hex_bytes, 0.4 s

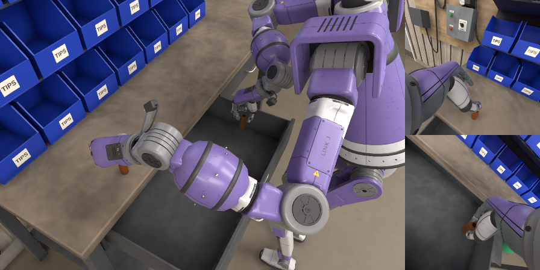R 142 736 774, 7 100 1, -91 6 41, 8, tips 15 31 124, 16 64 125, 6 44 64, -10 42 57. L -219 566 502, -19 71 68, 97 2 25, 30, tips 15 -16 124, 15 -78 125, 6 -43 74, -10 -40 66. Camera 890, 0 73 69, 100 0 0

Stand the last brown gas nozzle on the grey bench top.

74CB2F51F7F37FC7B1FFF80080080080080080080180D7F880080D7F6800800800800800800B07800800800800800800800800800800800800
